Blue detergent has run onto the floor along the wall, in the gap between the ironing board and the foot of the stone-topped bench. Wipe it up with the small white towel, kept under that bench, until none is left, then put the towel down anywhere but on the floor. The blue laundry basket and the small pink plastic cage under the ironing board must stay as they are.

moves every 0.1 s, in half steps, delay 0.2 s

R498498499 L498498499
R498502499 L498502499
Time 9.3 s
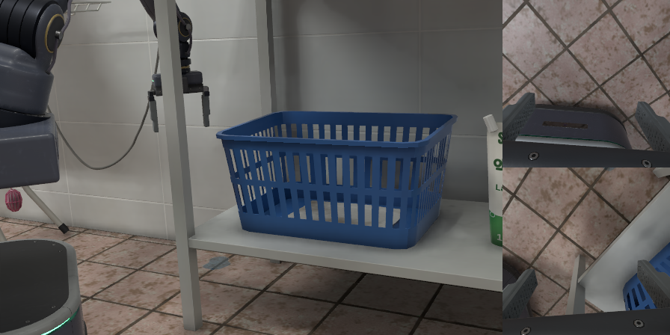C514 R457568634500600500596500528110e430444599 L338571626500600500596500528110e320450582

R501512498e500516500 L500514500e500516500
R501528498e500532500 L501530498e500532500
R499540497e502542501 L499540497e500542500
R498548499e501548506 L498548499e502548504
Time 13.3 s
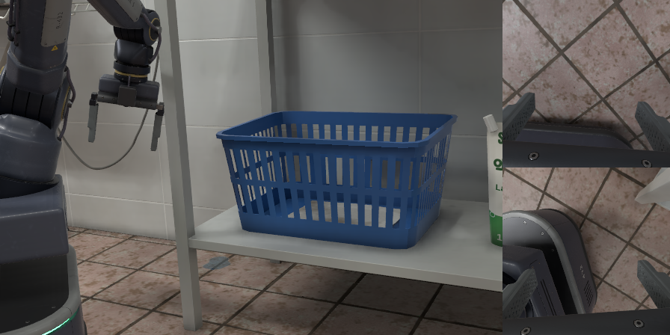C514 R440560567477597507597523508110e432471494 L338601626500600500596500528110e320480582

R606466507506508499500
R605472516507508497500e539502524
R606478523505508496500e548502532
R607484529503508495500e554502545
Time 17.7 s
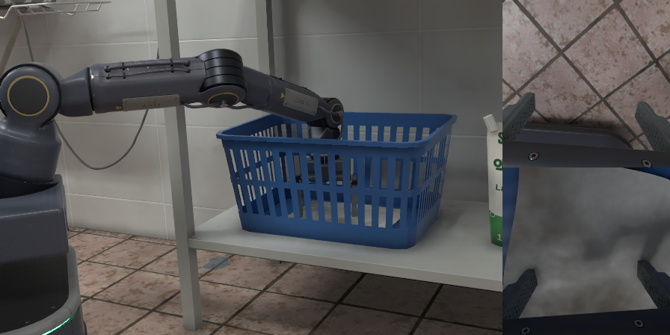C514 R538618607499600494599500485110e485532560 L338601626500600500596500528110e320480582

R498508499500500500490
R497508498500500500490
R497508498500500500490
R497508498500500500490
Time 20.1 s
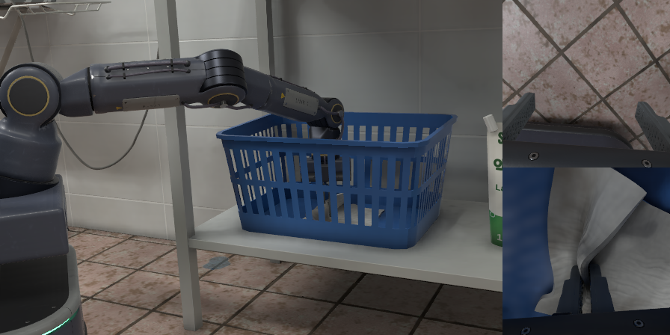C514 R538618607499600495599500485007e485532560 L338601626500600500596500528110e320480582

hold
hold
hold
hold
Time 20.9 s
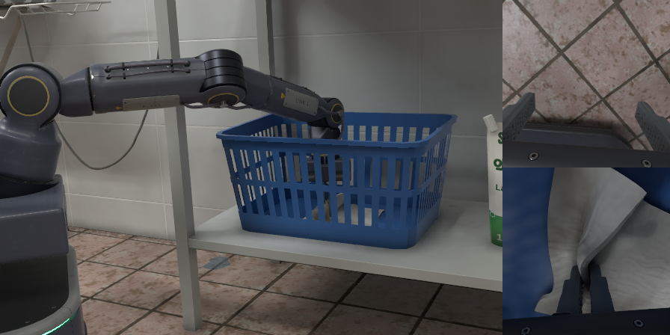C514 R538618607499600495599500485007e485532560 L338601626500600500596500528110e320480582

hold
hold
hold
hold
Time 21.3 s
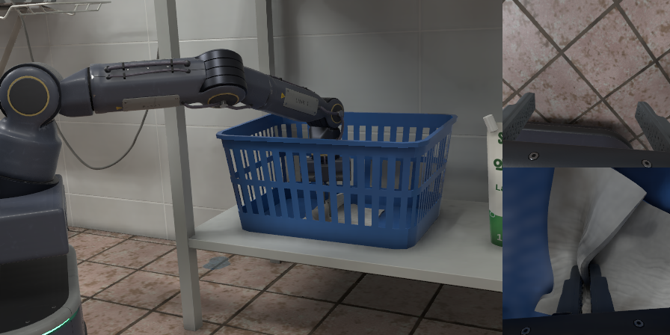C514 R538618607499600495599500485007e485532560 L338601626500600500596500528110e320480582

hold
hold
hold
hold
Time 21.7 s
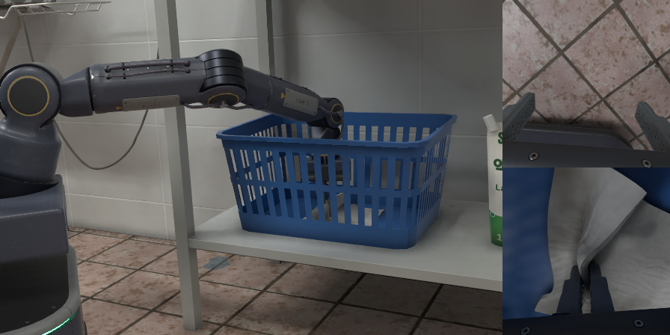C514 R538618607499600495599500485007e485532560 L338601626500600500596500528110e320480582

hold
hold
hold
hold
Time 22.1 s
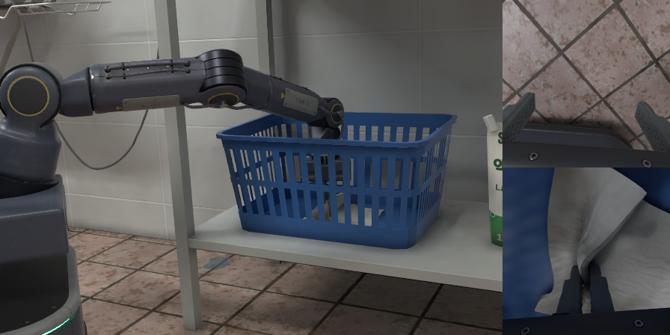C514 R538618607499600495599500485007e485532560 L338601626500600500596500528110e320480582

hold
hold
hold
hold
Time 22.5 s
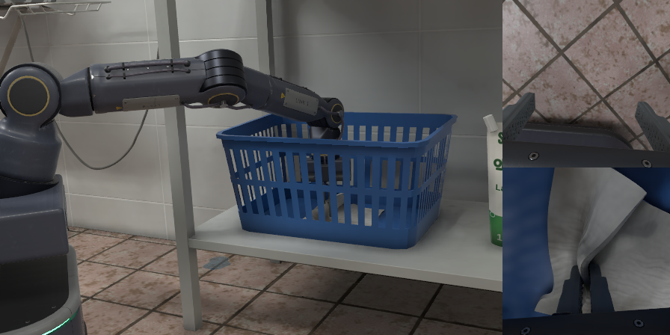C514 R538618607499600495599500485007e485532560 L338601626500600500596500528110e320480582

hold
R497494498
R497478498
R499458497
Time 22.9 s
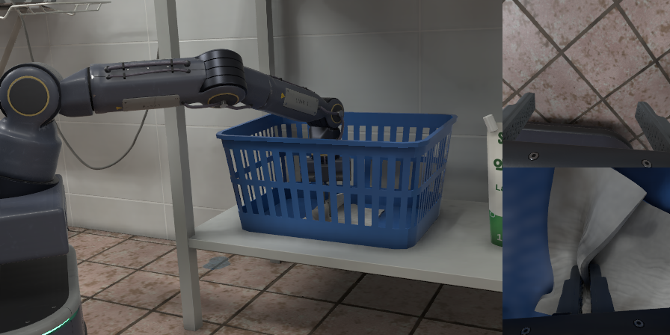C514 R538618607499600495599500485007e485532559 L338601626500600500596500528110e320480582

R499442497
R498430499
R500420500
R498416499
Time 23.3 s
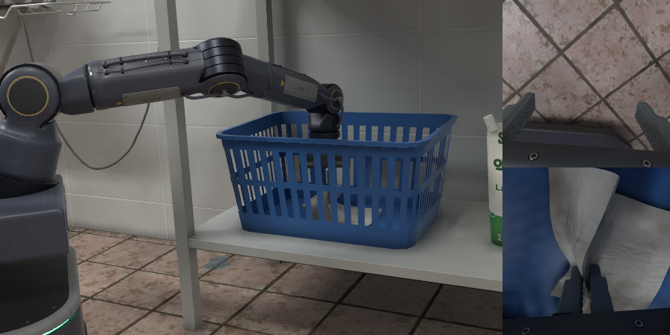C514 R538607607499600495599500485007e485524557 L338601626500600500596500528110e320480582

R498426499
R500436500
R500446500
R498470499
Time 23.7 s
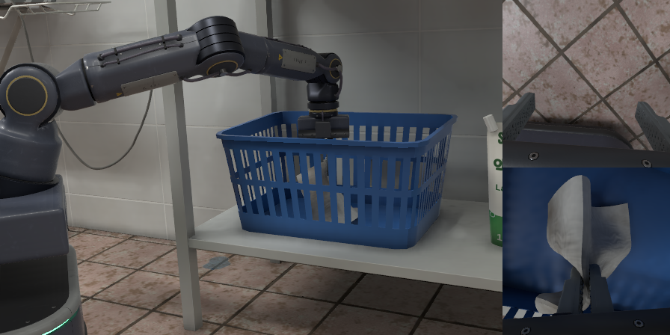C514 R538590607499600495599500485007e484515556 L338601626500600500596500528110e320480582

hold
hold
hold
hold
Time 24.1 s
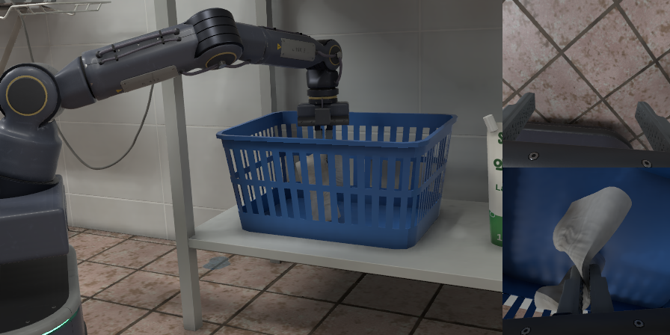C514 R538587607499600495599500485007e484514556 L338601626500600500596500528110e320480582

R488482500509498496500
R475464503519496493500
R467446503525494490500e483434428
R461440506530492490500e475432426
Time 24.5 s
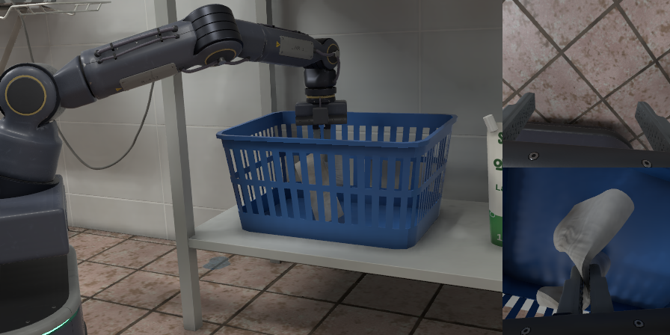C514 R535583607502600501599498486007e483508549 L338601626500600500596500528110e320480582

R457430504534492491500e470434420
R457426504535492489500
R457424504533490488500
R455420500535490486500
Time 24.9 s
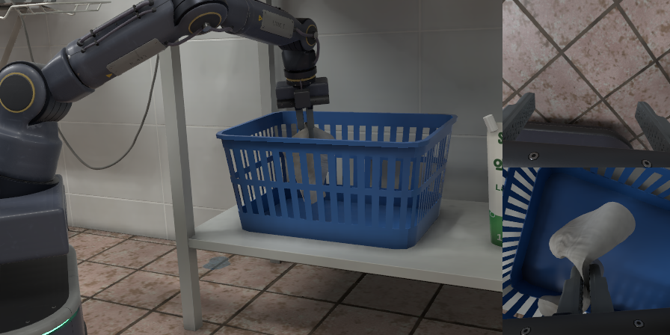C514 R527569608509596525599493491007e476493532 L338601626500600500596500528110e320480582

R455418496535490486500
R455416493533490485500
R450410490533490485500
R445410482531488484500
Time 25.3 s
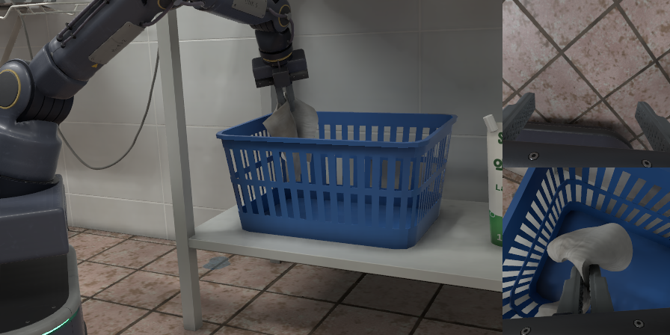C514 R517552608517585549598483495007e465484515 L338601626500600500596500528110e320480582

R441416470527486484500
R436420463524486484500e444524409
R431430452517486487500e443534410
R428444441510484487500
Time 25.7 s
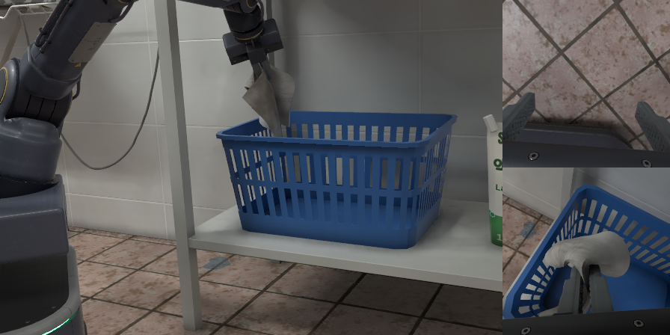C514 R504533603521571567596472500007e452484496 L338601626500600500596500528110e320480582

R425462432500482488500
R421476427494480491500
R417490425488480493500
R418504428484478492500
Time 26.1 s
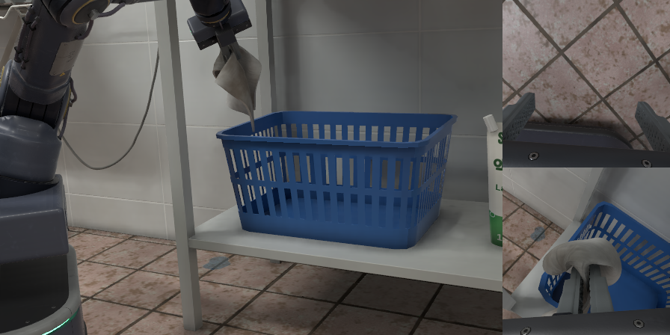C514 R487524589519568571592463512007e437491480 L338601626500600500596500528110e320480582

R411518431478476493500
R411530442474478496500
R409540457472476496500
R407548475470476495500
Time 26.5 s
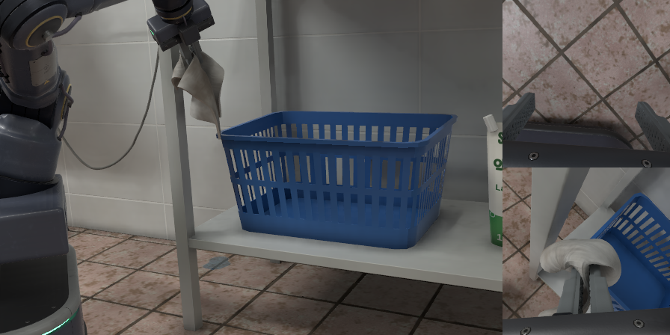C514 R468527575512577562586461532007e423496471 L338601626500600500596500528110e320480582

R411554499473478495500e496486507
R417558524475478494500
R424560542476480492500
R435558556479484492500
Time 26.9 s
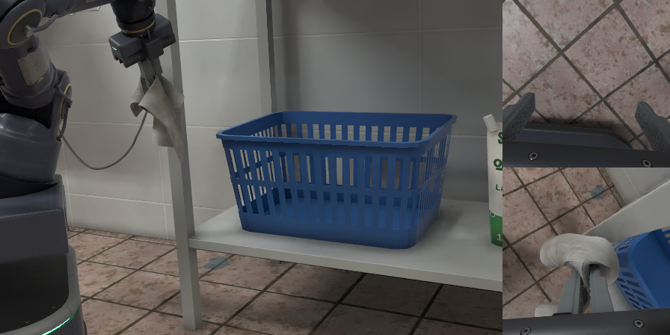C514 R449539574507588547577465553007e421493473 L338601626500600500596500528110e320480582

R443558566484486492500
R453556572486486492500
R460556579487488490500
R469556584490490489500
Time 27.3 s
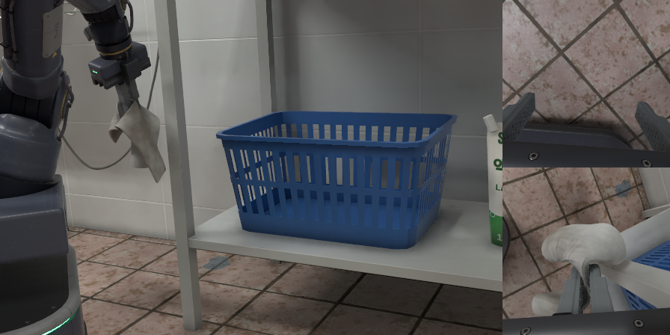C514 R436552588509593535568469566007e431471494 L338601626500600500596500528110e321480582

R477558587492492490500
R484556587492494490500
R492556589493494489500
R498556591496494488500
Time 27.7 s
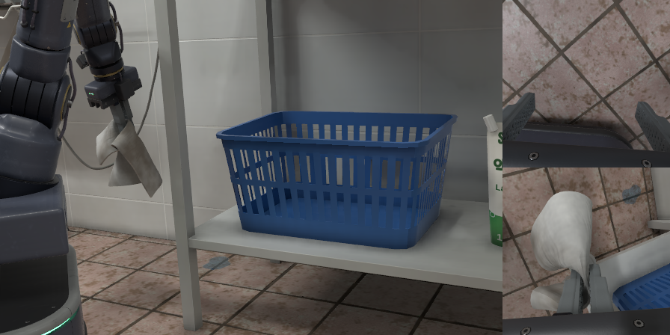C514 R431565606514595527561470573007e431454536 L338601626500600500596500528110e320480582

R505556590496496488500
R512558590496498488500
R521556588498498487500
R527556590501498487500
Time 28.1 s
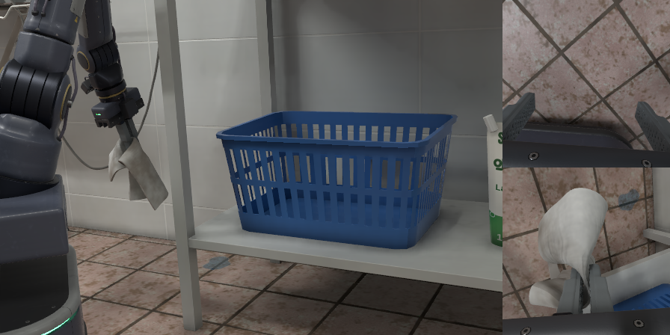C514 R431579625522595522556469577007e427456572 L338601626500600500596500528110e320480582

R532556588501500487500
R535556588501500487500
R540556586502500485500
R543556586504500486500
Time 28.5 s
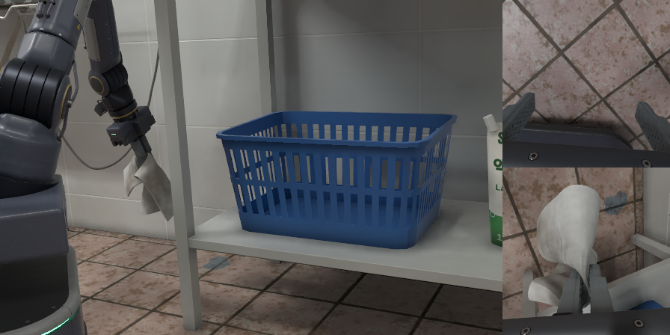C514 R437592644530593522553465577007e421468596 L338601626500600500596500528110e320480582

R547556583506500487500
R550554583507500488500
R553554582509498489500
R555552579508498491500
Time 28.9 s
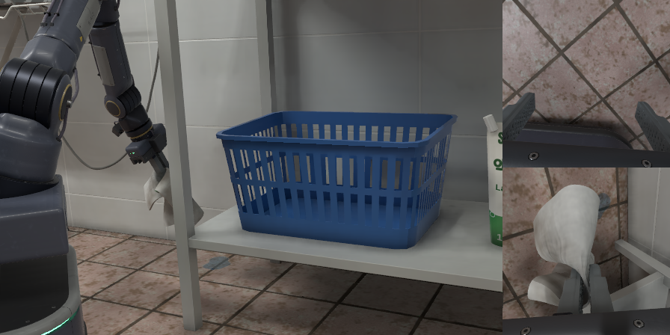C514 R446606662538590524550459576007e419484612 L338601626500600500596500528110e320480582

R557554578510498492500
R558554576512498491500
R561556576514498492500
R562554574516498493500
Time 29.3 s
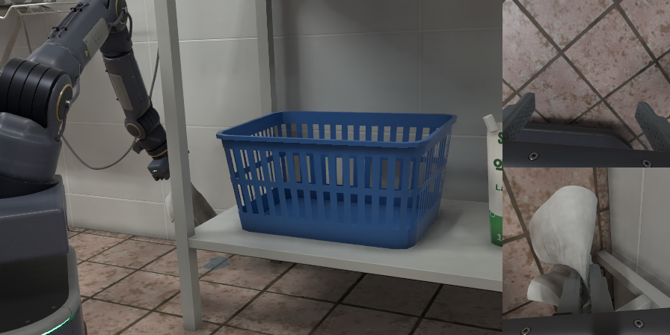C514 R455618676541587528547453575007e421497619 L338601626500600500596500528110e320480582

R557546564517496496500
R552542556515496498500
R544532546514496497500
R534520536513496498500
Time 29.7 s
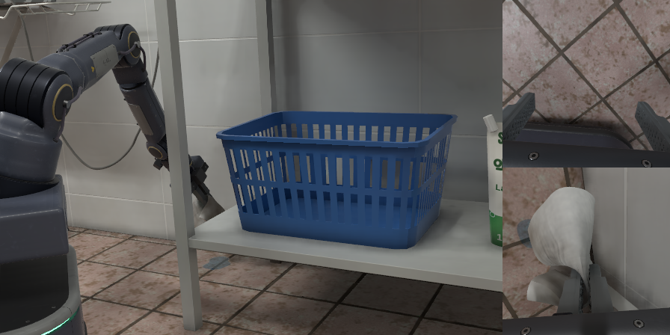C514 R468632691543582538544444570007e427521625 L338601626500600500596500528110e320480581

R521506523508498498500
R509498508
hold
hold
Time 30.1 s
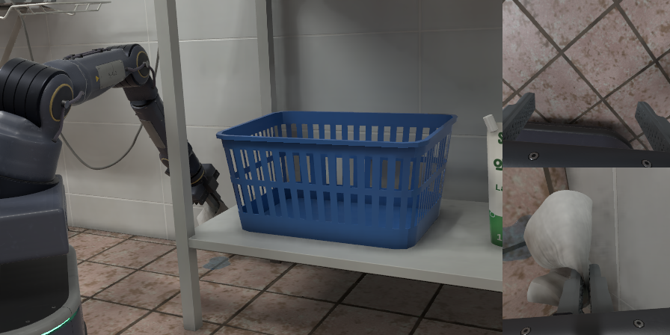C514 R473636695543579543543440568007e429528625 L338601626500600500596500528110e320480582

hold
hold
R502494501
hold
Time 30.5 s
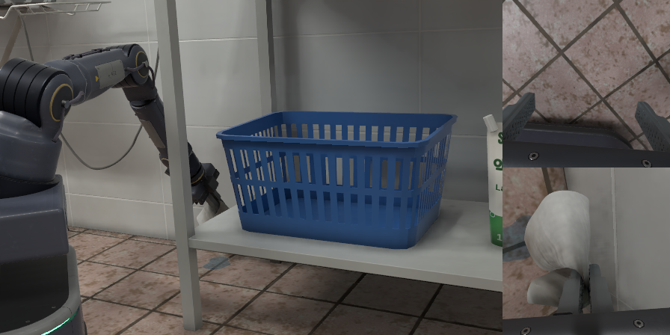C514 R473636696543579543543440568007e428528625 L338601626500600500596500528110e320480582

R500494500
hold
hold
hold
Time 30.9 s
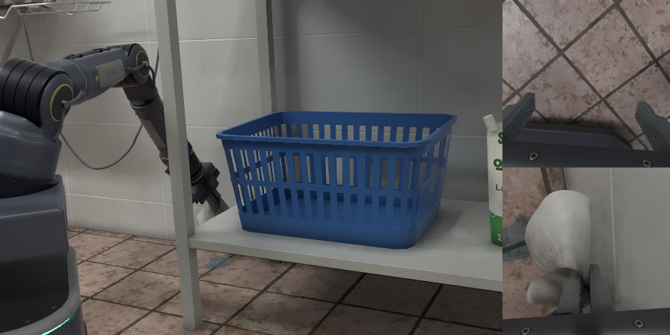C514 R473635696543579543543440568007e429528625 L338601626500600500596500528110e320480582

hold
R500520500
R500544500
R502564501
